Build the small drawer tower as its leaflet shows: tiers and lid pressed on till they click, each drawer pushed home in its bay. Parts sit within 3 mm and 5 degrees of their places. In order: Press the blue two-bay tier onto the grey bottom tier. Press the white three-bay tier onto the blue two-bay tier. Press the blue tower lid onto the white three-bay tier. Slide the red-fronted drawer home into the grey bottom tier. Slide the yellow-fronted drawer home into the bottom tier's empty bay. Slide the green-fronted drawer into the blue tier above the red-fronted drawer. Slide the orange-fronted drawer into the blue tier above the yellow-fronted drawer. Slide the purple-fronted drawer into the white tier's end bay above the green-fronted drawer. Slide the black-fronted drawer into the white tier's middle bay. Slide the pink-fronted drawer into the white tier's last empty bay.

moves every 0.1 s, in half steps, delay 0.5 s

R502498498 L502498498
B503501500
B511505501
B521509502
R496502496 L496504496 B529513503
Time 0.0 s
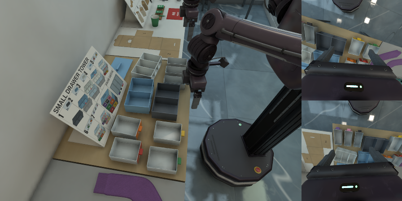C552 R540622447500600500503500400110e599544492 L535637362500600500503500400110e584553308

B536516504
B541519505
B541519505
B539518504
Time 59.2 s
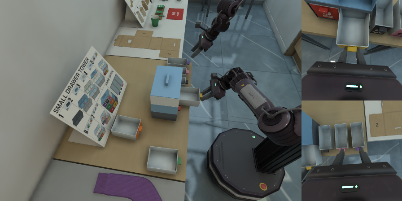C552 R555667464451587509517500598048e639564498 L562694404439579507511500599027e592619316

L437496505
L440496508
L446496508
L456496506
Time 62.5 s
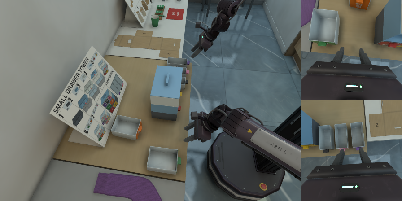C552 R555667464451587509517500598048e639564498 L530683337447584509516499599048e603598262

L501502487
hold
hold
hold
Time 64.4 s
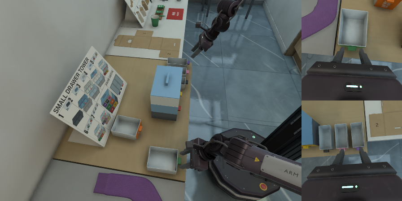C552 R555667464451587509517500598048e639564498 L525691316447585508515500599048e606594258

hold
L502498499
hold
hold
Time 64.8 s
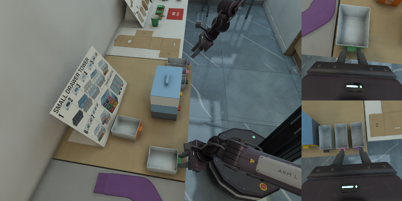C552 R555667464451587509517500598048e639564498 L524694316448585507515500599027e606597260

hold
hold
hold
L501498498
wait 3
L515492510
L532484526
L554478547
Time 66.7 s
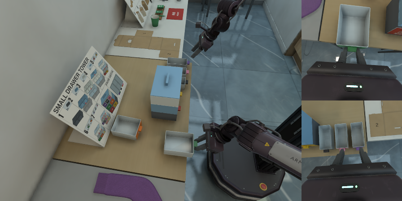C552 R555667464451587509517500598048e639564498 L547686336447585508515500599027e609599259

L512482590504508507500
L492484571504506505500
L484490542
L484494517501502502500
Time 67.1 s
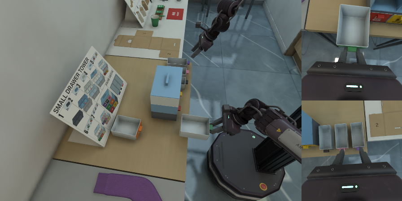C552 R555667464451587509517500598048e639564498 L566682355445583511520500598027e604604267

L492498502
L498498499
hold
hold
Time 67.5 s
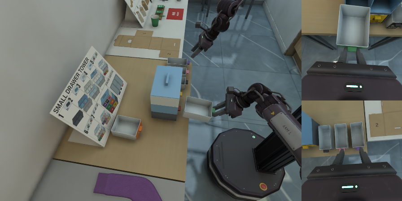C552 R555668464451587509517500598048e639564498 L567679373442580516526500597027e597610278

hold
hold
hold
hold
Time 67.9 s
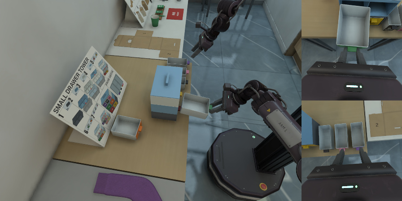C552 R555667464451587509517500598048e639564498 L565679374441579516527500596027e598610278

hold
L494498502500500500500
L486498502
L486498502
L488498501500500500500
L493504498
L496508495
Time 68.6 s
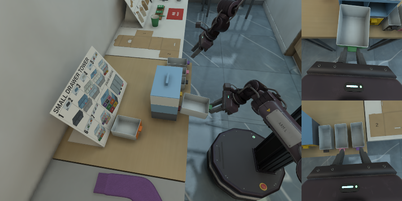C552 R555667464451587509517500598048e639564498 L565679374442580516527500596027e599611278

L495504491
L491500490
L485494500499496496500
L477492508499492496500
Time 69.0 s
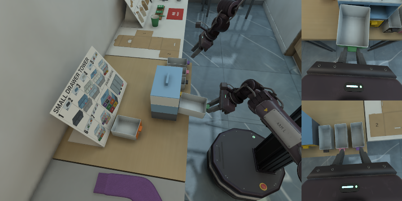C552 R555667464451587509517500598048e639564498 L561679375442580516526500596027e600613279

L483494505499492498500
hold
hold
hold
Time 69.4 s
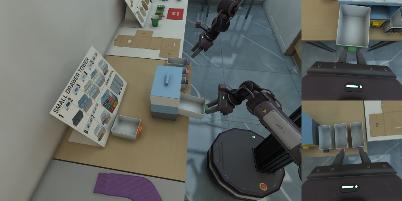C552 R555667464451587509517500598048e639564498 L560680374442580516527500596027e602614278

L479494508499494496500
L453488519500490492500
L441490520500490492500
L438494517498492494500
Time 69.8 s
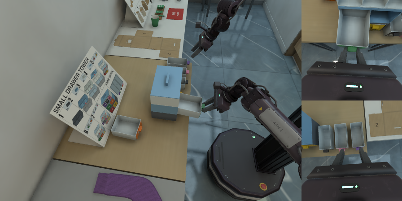C552 R555667465451587509517500598048e639564498 L557679376443581514524500597027e603616280

L437496513
L441498510e490510540
L446498507e489504534
L456498506
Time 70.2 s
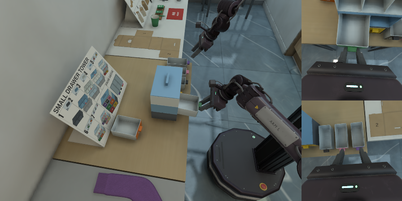C552 R555667464451587509517500598048e639564498 L550677379447584512520499598027e608623288

L468500505
L482500503500500500517
L492500500
hold
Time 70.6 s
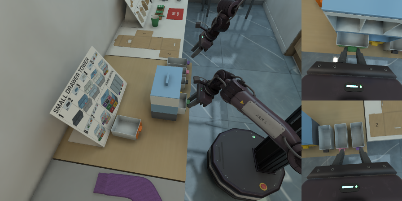C552 R555667464451587509517500598048e639564498 L536677382448585509518500598027e606626298

hold
hold
hold
hold
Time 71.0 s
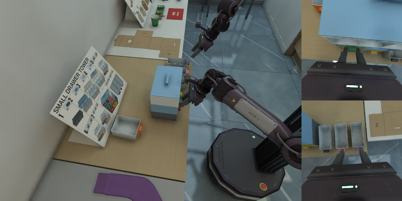C552 R555667464451587509517500598048e639564498 L530677383448585509518500598027e605625301

hold
L517494493
L532490487501500502504
L532488473
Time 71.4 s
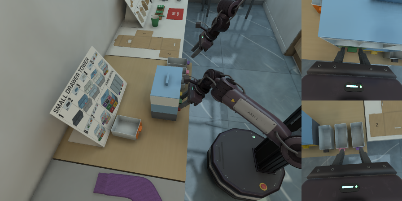C552 R555667464451587509517500598048e639564498 L530677383449585509518500598044e604625301

L522486452
L508482423500502500500
L491478399501502502500
L467476393501504502500
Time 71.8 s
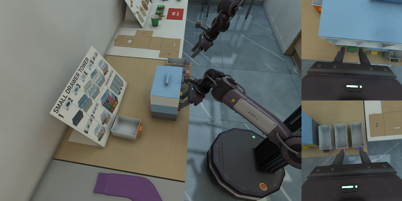C552 R555667464451587509517500598048e639564498 L532676382448585509518500598044e606625298

L443478404501504502500e519498480
L416486430501502502500e486498504
L397496458501502502500e454490521
L386506485501504502500e435484534
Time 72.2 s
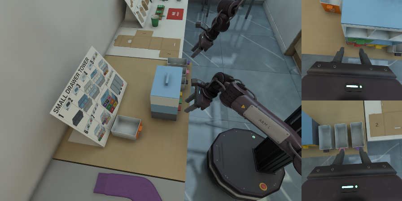C552 R555667464451587509517500598048e639564498 L535673370448585510519500598048e613625286

L387518502501504504500e427478545
L392528513e425474554
L401536519499502504500e428472561
L422538517e440474560
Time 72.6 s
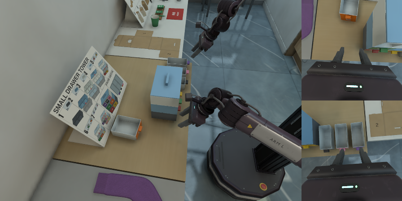C552 R555667464451587509517500598048e639564498 L520669351446584512521500598048e612624285

L443538511501502502500e455476554
L467530507501502502500
L486522502
L495510497
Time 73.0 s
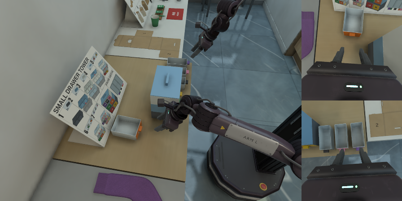C552 R555667464451587509517500598048e639564498 L495675352446583514523499597048e596619296

hold
L504498499
hold
L502502499
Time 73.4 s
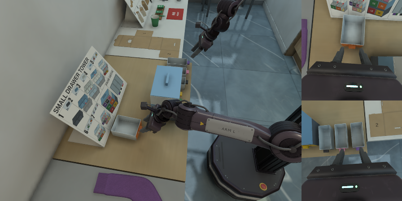C552 R555667464451587509517500598048e639564498 L484683355445582514525500597048e590615304

L497514503
L493526506501500502500
L493536504
L494536502500500500460
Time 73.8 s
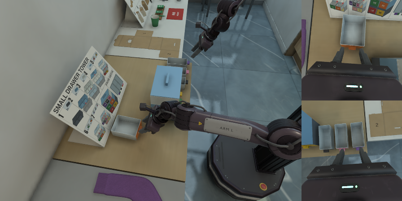C552 R555667464451587509517500598048e639564498 L483684355445582514525500597048e589615304

L496526499500500500460
L499516498500500500460
L501506498
hold
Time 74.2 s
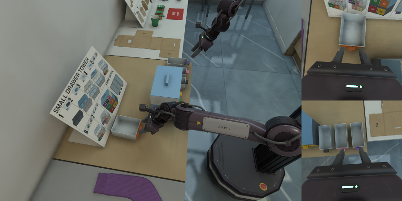C552 R555667464451587509517500598048e639564498 L482688356444582514525500597048e588614309

L503500497500500500468
hold
hold
hold
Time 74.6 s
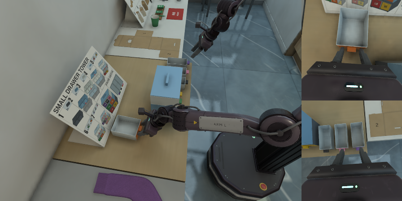C552 R555667464451587509517500598048e639564498 L480694356445582514525500597040e586613313

hold
L521492494
L544484488
L570474483
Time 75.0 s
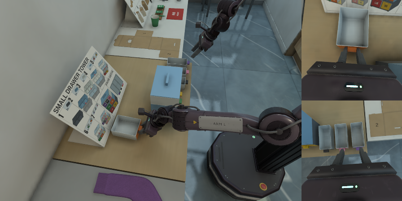C552 R555667464451587509517500598048e639564498 L480694356445582514525500597027e586612313

L590470480e566536422
L603470476e574530422
L613470473e578518421
L619472474501498502500e576508423
L620474476e575496426
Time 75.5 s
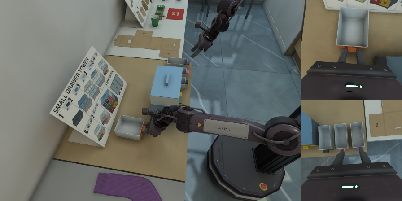C552 R554668464451587509517500598048e639564498 L489691354445582514525500597027e593618302

L620476477501498502500e570486429
L621476479501496502500
L623480487501496502500
L624482497501496502500
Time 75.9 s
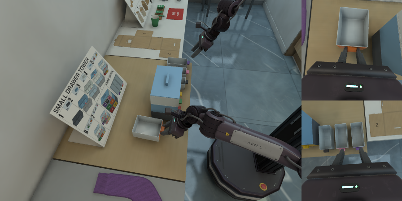C552 R555667464451587509517500598048e639564498 L514685349444582514524500597027e611622283

L609486514501494504500
L592490533503494503500
L579494545501494504500
L565498563501494504500e450534553
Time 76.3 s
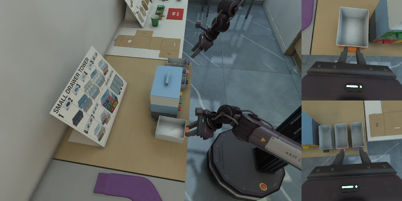C552 R555667464451587509517500598048e639564498 L541680345443581513522500597027e625617267

L553500579501492502500
L543502596501492502500
L531504614501494504500e385522648
L518504619499494504500e389496648
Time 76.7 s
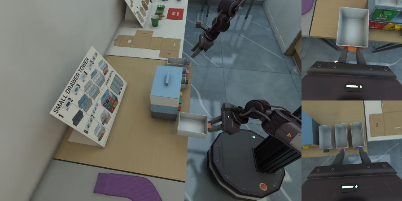C552 R555667464451587509517500598048e638564498 L562677351440579511518500598027e623613264

L508500620e436496636
L505498611501496502500
L502498591502496501500
L497496565
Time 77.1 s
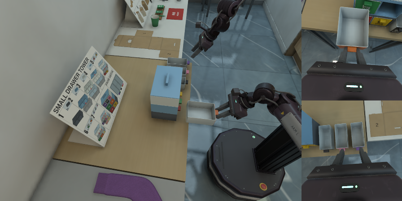C552 R555667464451587509517500598048e639564498 L571678373438578509513499599027e604621289

L494498539
L493498519502500501500
hold
hold
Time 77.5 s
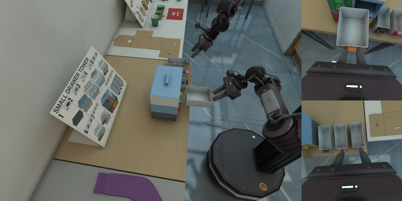C552 R555667465451587509517500598048e639564498 L571679397437577506510500600027e596621315

hold
L504498499
hold
hold
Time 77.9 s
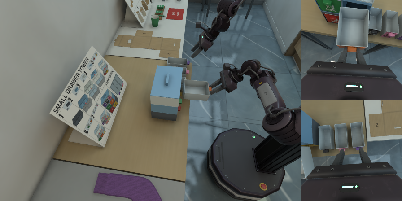C552 R555667464451587509517500598048e638564498 L570679403436577506509500600027e598623319

hold
hold
hold
L493496498499502502500
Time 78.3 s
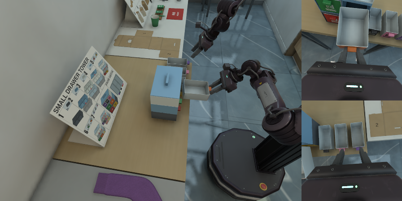C552 R555667464451587509517500598048e639564498 L570679403436577506509499600027e598623319

L483496498
L483496498
L487498499
L494504502
L499508502
L498504507
L496498509
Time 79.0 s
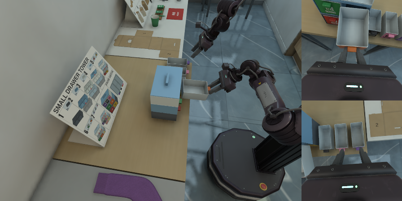C552 R555667464451587509517500598048e639564498 L567678403436577506510500599027e599624318

L486492504499504496500
L476490496498508494500
L482492496
hold
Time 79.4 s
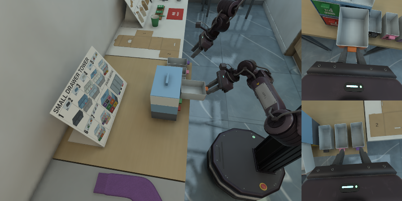C552 R555667464451587509517500598048e639564498 L566680404435576506510500599027e601625319

hold
L502498499
L498496499502502499500
L477490498501506496500
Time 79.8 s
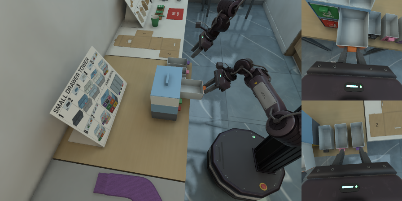C552 R555667464451587509517500598048e638564498 L562679405438578507513501599027e603627316

L456486498500508492500
L442488499500508492500
L437492503499506496500e529512521
L437494505499502498500
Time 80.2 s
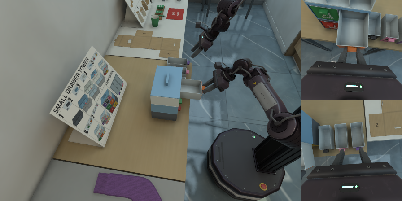C552 R555667464451587509517500598048e639564498 L562678405438578507512501599027e604627316

L441496506
L448498506
L455498504
L469496502
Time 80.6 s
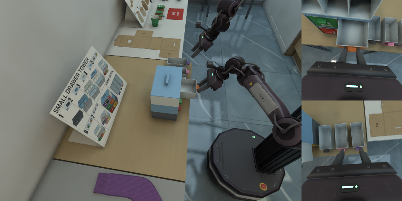C552 R555667464451587509517500598048e639564498 L551676405443582510518500598027e610630317

L482496501501500502517
hold
L499498498
hold
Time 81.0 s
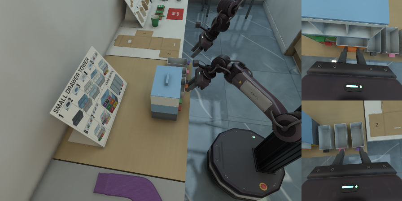C552 R555667464451587509517500598048e639564498 L538676407444582510518500598027e610630323

hold
L501498498
hold
hold
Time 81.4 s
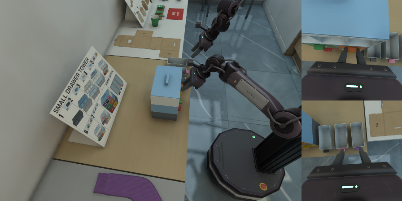C552 R555667464451587509517500598048e639564498 L534676408444582510518500598036e610629324

hold
hold
L501498496
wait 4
Le480492489
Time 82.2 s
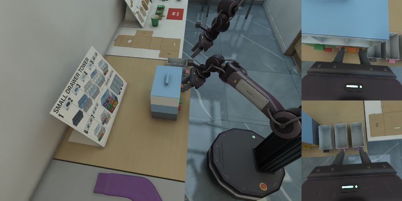C552 R555667464451587509517500598048e638564498 L534676407443582510518500598044e610629324

Le465486478
Le463484479
Le467482484
Le468480488
Le469478492
Le468478496
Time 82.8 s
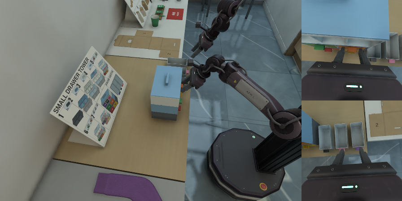C552 R555667464451587509517500598048e639564498 L534676407443582510518501598044e606628321

Le466476499
Le465472501
Le464470506
R502500499 L504498499e469472507
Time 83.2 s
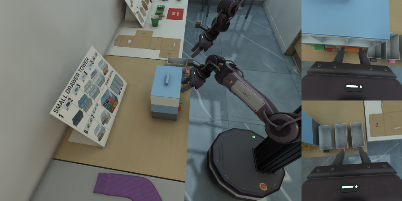C552 R555667464451587509517500598048e639564498 L534676407443582510518501598044e598623317

R504508505501500502500 L517494495e487486499
R506522513499498504500e509514502 L530490488
R509540525500498508500e520528505 L529484471500502500500
R508550531503498512500 L519476449500506500500
